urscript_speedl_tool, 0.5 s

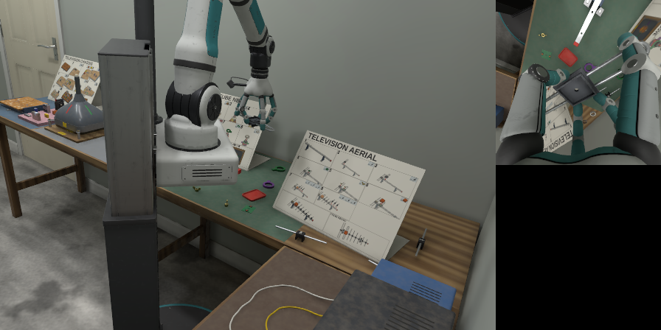R 59 390 1307, 1 100 -1, 86 -1 51, 55, tips 0 -36 147, 89 -29 145, 21 28 146, -21 28 146, -89 -29 145. Base. Camera 676, 3 40 92, 100 -7 0

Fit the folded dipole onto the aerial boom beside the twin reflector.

speedl(in_tool([0.211, -0.120, 0.008, 0.01, 0.00, 0.62]), a=5)
rq_move(190)
set_thumb([0.000, 0.000, 0.000])
set_index([0.000, 0.000, 0.000])
set_middle([0.002, -0.001, -0.002])
set_ring([0.000, 0.000, 0.000])
set_little([0.000, 0.000, 0.000])
set_base([0.000, 0.000, 0.000])
